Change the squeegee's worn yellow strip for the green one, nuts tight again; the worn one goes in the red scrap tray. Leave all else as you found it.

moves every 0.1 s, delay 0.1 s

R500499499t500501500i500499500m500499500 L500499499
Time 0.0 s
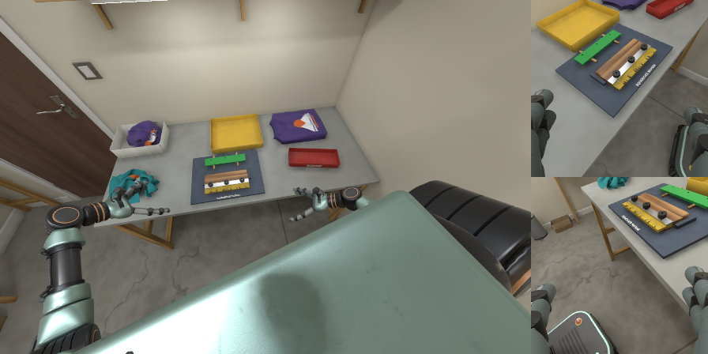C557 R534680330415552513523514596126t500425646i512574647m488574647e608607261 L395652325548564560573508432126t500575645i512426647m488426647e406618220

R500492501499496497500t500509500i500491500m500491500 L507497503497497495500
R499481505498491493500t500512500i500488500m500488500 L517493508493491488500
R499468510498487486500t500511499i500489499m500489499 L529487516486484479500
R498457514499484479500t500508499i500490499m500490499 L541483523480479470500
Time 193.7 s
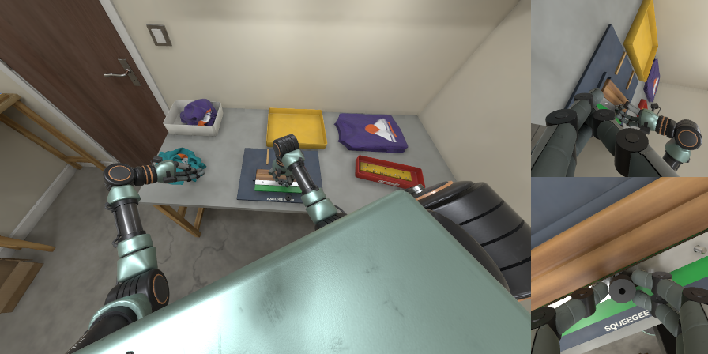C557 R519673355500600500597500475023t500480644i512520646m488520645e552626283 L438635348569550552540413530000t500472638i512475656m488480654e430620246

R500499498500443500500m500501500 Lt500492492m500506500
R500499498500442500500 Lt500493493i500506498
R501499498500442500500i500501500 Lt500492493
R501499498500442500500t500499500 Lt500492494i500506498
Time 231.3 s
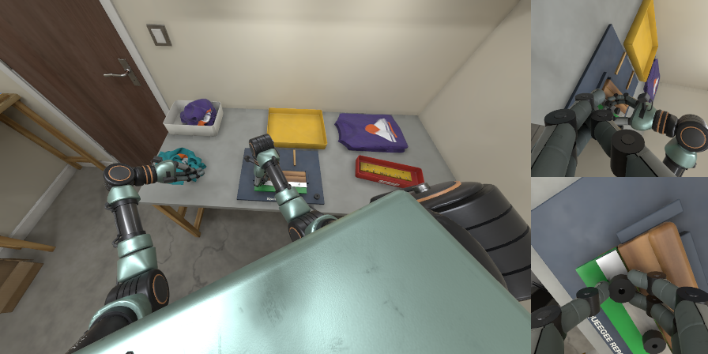C557 R498673355500600500556500583014t500484644i512516646m488515646e532623284 L438635348569550552540413530000t500472639i512477655m488481653e430620246

R499498500500557500500 Lm500505499
R500498500500558500500 Li500506499m500505500
R500498500500557500500 Lt500494496
R500498500500558500500t500524488i500479491m500481492 Lm500505500
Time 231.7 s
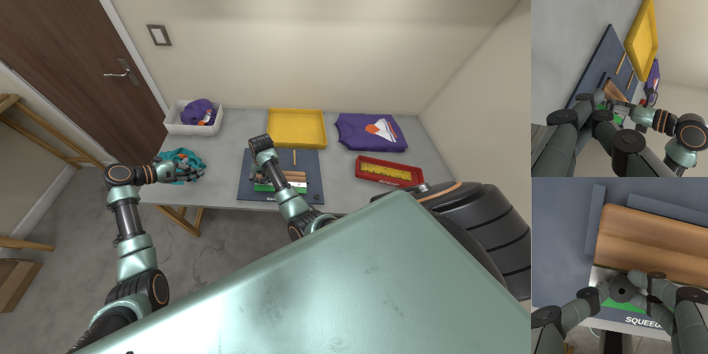C557 R497673356500600500599500511014t500484644i512516646m488515646e532623284 L438635348569550552540413530000t500472639i512476656m488481653e430620246

R501498500500558500500t500512495i500490496m500490496 Lt500494495i500506499m500505500
R501498500500558500500t500499500i500500501m500500501 Lt500495496i500506498
R501498500500545500500t500499500i500501500m500501500
R501499499501521500500t500498500i500502500m500502500 Lt500494495i500506499
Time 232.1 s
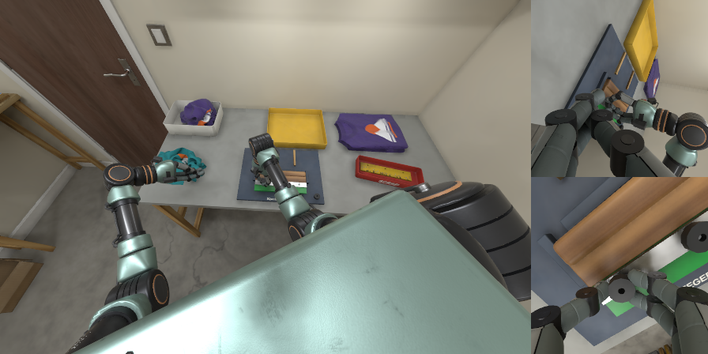C557 R497672356500600499573500432017t500482645i512517646m488516646e532623285 L438635348569550552540413530000t500472639i512477655m488481654e430620246

R500499498501494500500t500497499i500503499m500503499
R500499498500465500500i500503499 Li500506500
R500499498500448500500t500498500 Li500506500m500505498
R500499499500443500500i500503500m500502500 Lt500494496i500506500
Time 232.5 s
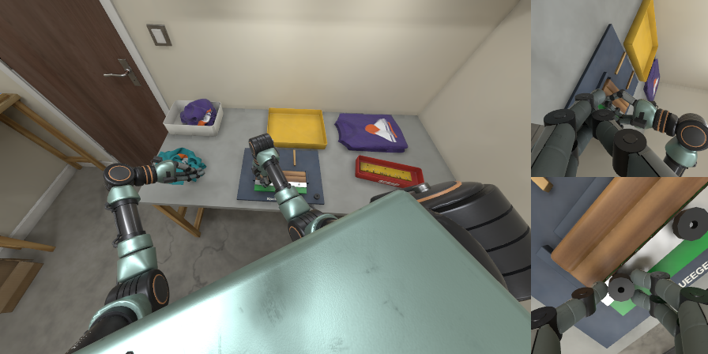C557 R497672356500600500576500435023t500479644i512520646m488519646e532623285 L438635348569550552540413530000t500472639i512477655m488481654e430620246

R500499498500444500500t500498501m500502501 Li500506501
R500499498500444500500i500502501 Lt500494495i500506500
R501499498500443500500m500502501 Li500506499m500505500
R501499498500442500500t500499501m500501500
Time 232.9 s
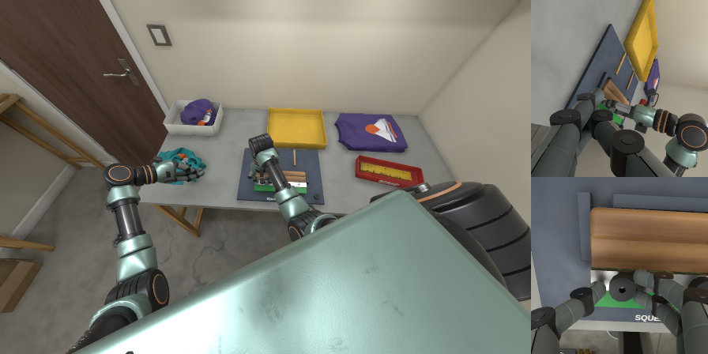C557 R497672356500600500597500524028t500477645i512523646m488522647e532623285 L438635348569550552540413530000t500472639i512476657m488481653e430620246

R501499498500442500500 Lm500505501
R501499498500443500500
R502499499500443500500 Li500505498m500505499
R502499499500442500500 Lt500493495i500505499
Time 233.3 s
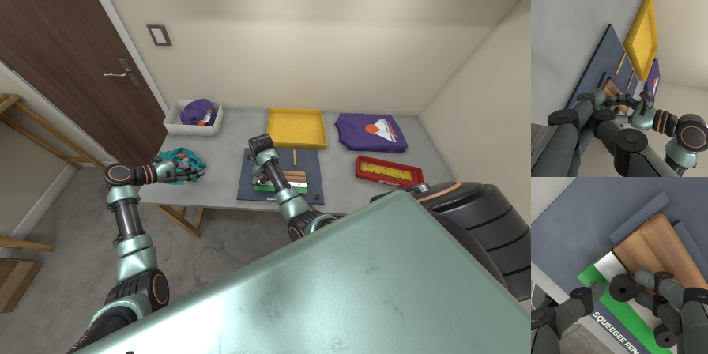C557 R497672355500600500554500584029t500476646i512523647m488522647e532623284 L438635348569550552540413530000t500473639i512477656m488481655e430620246

R501499499500443500500
R501499499500444500500 Li500505500
R501499500500443500500 Li500506500
R502499500500443500500 Lt500494496i500506500m500505498
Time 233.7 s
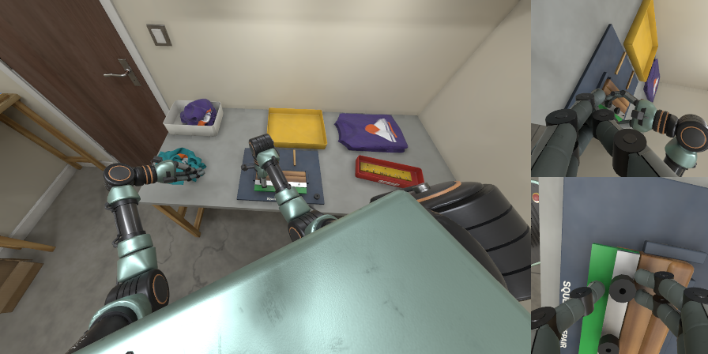C557 R498672355500600500462500592029t500476646i512523647m488523647e532623284 L438635348569550552540413530000t500473639i512477656m488481654e430620246

R501499500500443500500 Li500506501
R501499500500443500500 Li500505500
R501499500500443500500
R501499500500443500500 Li500505499m500504500
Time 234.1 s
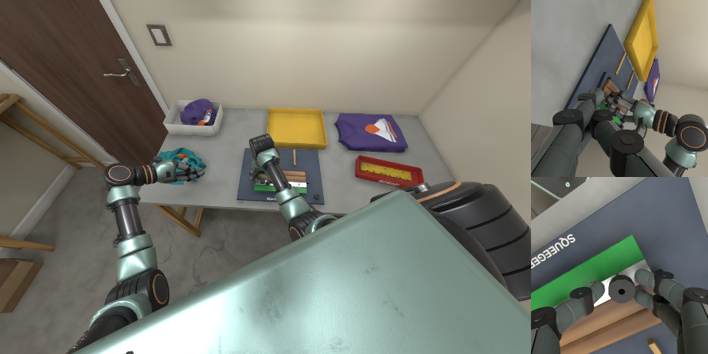C557 R498672356500600500409500542029t500476646i512523647m488523647e532623284 L438635348569550552540413530000t500473640i512475657m488482653e430620246

R500499500500443500500 Lt500495496i500505499
R500499500500443500500 Li500506498m500505501
R500499500500442500500 Lm500505500
R500499500500443500500t500506500i500495500m500495500 Lt500494496i500507498
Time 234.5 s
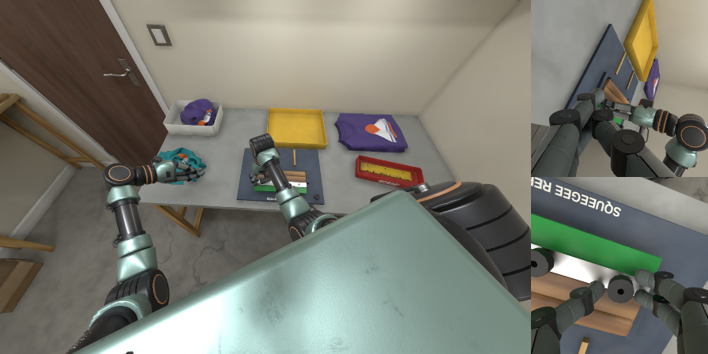C557 R498672356500600500409500459029t500476646i512523647m488523647e533623285 L438635348569550552540413530000t500473640i512476656m488481654e430620246

R500499500500442500500 Li500505499
R500499500500452500500t500506500i500495500m500495500 Li500505500m500505498
R500499499500472500500t500503499i500498500m500499500 Lt500495497
Rt500512495i500491497m500492497 Lt500496497
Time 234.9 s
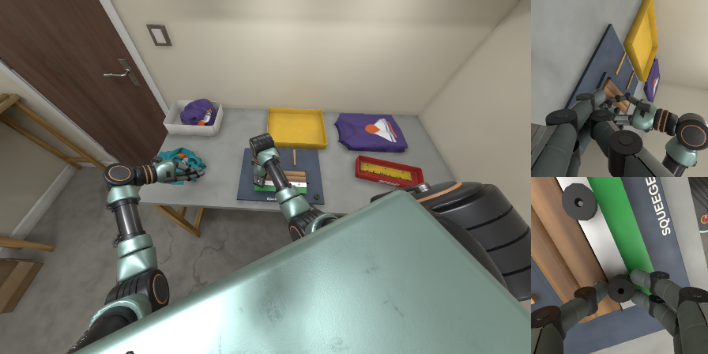C557 R498672356500600500466500406020t500481646i512519647m488518647e533623285 L438635348569550552540413530000t500473640i512477656m488481654e430620246

Rt500521489i500484493m500485493
R500499499500509500500t500524487i500482492m500482492 Lt500495496
R500498499500531500500t500525487i500481492m500481492
R501498499500549500500t500529484i500477490m500478490 Lt500494496i500505499
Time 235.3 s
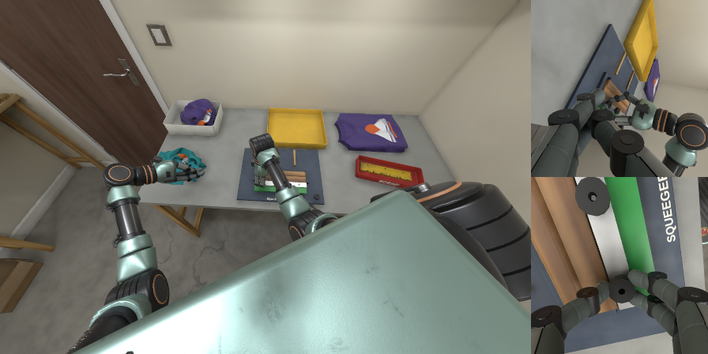C557 R498673356500600500469500405015t500484644i512516646m488516645e533623285 L438635348569550552540413530000t500473640i512477656m488481654e430620246

R501498498500557500500t500530483i500477489m500477489 Lt500493495
R500498498501557500500i500476489m500476489 Li500505498
R500498498501558500500 Lt500496497i500506498
R500498498500557500500 Lt500496497
